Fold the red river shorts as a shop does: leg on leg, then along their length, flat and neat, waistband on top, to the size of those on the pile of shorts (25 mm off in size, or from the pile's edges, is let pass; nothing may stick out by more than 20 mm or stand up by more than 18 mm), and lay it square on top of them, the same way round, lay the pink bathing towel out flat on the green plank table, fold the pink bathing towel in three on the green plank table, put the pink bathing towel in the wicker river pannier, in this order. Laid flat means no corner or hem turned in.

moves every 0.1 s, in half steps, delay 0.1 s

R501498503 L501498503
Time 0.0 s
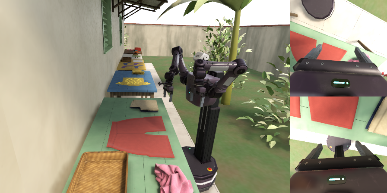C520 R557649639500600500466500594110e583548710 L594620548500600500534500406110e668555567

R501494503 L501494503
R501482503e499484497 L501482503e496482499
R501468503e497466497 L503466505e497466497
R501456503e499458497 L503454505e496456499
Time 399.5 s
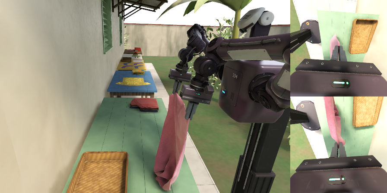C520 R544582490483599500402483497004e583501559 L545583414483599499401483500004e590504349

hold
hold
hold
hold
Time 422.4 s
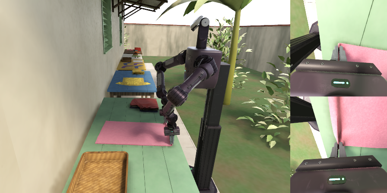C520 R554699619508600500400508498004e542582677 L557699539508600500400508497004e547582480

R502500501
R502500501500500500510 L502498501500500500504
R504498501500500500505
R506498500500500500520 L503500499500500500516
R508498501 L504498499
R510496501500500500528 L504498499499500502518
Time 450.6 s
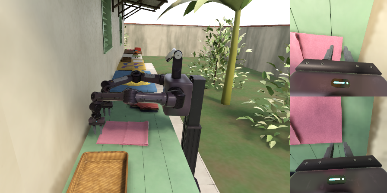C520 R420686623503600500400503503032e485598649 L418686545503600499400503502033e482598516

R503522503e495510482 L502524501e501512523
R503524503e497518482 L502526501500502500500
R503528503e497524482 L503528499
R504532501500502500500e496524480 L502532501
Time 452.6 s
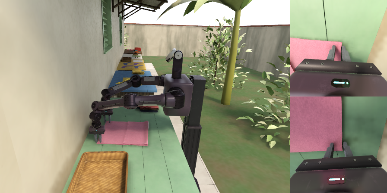C520 R420704624504600500400504503025e485608644 L417704545505600500400505503020e481608523

R508504501 L511504499
R510504501500500500492 L513504500500500500493
R513504500 L513504500
R513504500500500500496 L513504498500500500495
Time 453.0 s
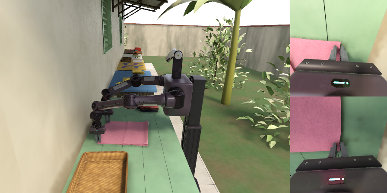C520 R420704624504600499400504503011e485608645 L418704545504600500400504503012e481608521

R513504500
R512506502 L511506497
R512506502 L511506497
R512506502 L513506498
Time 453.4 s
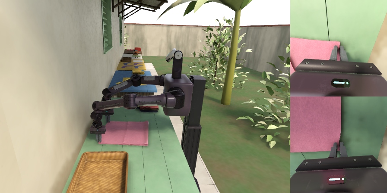C520 R421703624504600499400504503009e485607647 L419704545504600500400504503009e481607519

R513506500
R513506500 L511506497
hold
hold
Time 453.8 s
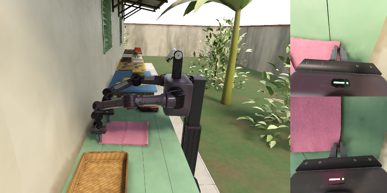C520 R422703624504600499400504503009e485607649 L420704545504600500400504503009e481607517

hold
hold
L509506499
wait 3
R510500501 L511500497
R515490501 L515490499
R521478501 L520478498
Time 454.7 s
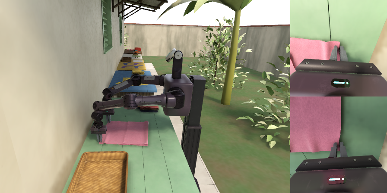C520 R423703624504600499400504503008e485606649 L420703545504600500400504503008e481606516

R525466500502500501500 L524466497
R527458500 L528458499499500502500
R532456500499500502495 L530456497
R532456500 L532454498
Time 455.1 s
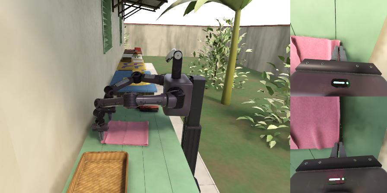C520 R427697624504600500400504503004e487601656 L424697545503600500400504503004e483601509

R532456500e510466520 L532456498500500500500e510466476
R534458499500500500500e511460516 L534460499499500502500e509466478
R539460498e512468521 L537460497e513464479
R540464500e513478523 L539464498e514462482
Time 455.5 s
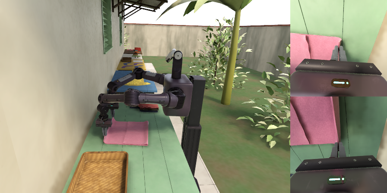C520 R434687623502600500400502503003e490593664 L431687545502600499400502503004e485594501

R540468500499500502500e513478519 L540468498500500500500
R540472498e515470518 L540470498
R545474498e516474516 L542472499502500501500e516478478
R547474498e517482520 L547476498e517472480
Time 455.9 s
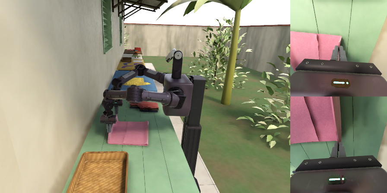C520 R442680623501600500400501503003e494587670 L439680545502600499400502503004e489587495

R549476499502500501500e517480518 L549476497499500502500e517478480
R551478498e518474514 L551478498e516486478
R551482498500500500500e518480516 L551482498
R549486497e517490520 L551486498
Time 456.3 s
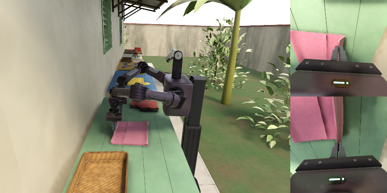C520 R453675623500600500400500503003e499581675 L450675544500600500400500503004e494582489

R551492500500500500500e515498520 L551492498500500500500
R551498500e513500517 L551498500
R551504498 L551504500
R551510498 L551510498501500498500
